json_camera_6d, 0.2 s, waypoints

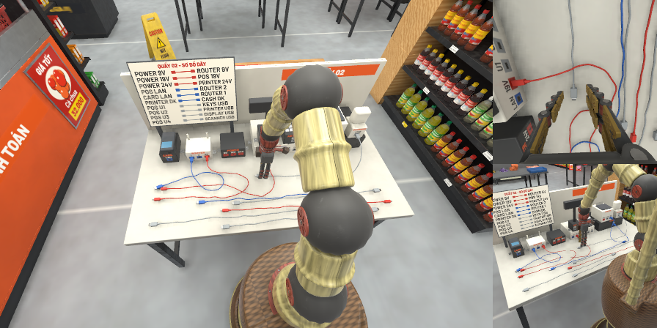R 80 32 1049, -5 57 82, 2 82 -57, 50. Base. Camera 1734, 0 -58 -82
{"arm": {"position": [0.080, 0.032, 1.049], "rotation": [0.998, 0.014, 0.054, 0.019, 0.818, -0.575], "gripper": 0.050}, "base": [0.000, 0.000, 0.000]}

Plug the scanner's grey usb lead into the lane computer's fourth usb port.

{"arm": {"position": [0.082, 0.038, 1.059], "rotation": [0.999, 0.035, 0.038, -0.007, 0.818, -0.575], "gripper": 0.031}, "base": [0.000, 0.000, 0.000]}
